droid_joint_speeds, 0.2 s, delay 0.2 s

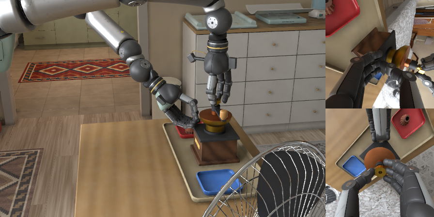R joints 106 30 -121 61 -77 22 83, 665 -337 195, 0 0 -100, 80 60 0, 22, tips 0 -19 145, 23 17 145, 0 20 146, -23 15 146. L joints 83 -5 -116 72 -14 -20 -73, 628 -272 104, 49 -63 -61, 37 -48 79, 0, tips 0 10 140, 23 -3 146, 0 -1 146, -23 -3 146. Torso joints 826. Base. Camera -12 -1372 663, 40 83 -38, 90 -44 -1

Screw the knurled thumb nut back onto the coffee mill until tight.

[-0.04, -0.01, 0.03, -0.04, -0.01, -0.02, 2.02, 0.95, 0.000, 0.000, 0.000, 0.000, 0.000, 0.000, 0.000, 0.000, 0.000, 0.000, 0.000, 0.000, -0.01, -0.01, -0.01, -0.02, 0.01, 0.00, -0.01, 0.98, 0.000, 0.000, 0.000, 0.000, 0.000, 0.000, 0.000, 0.000, 0.000, 0.000, 0.000, 0.000, 0.008, 0.000, 0.000, 0.00]
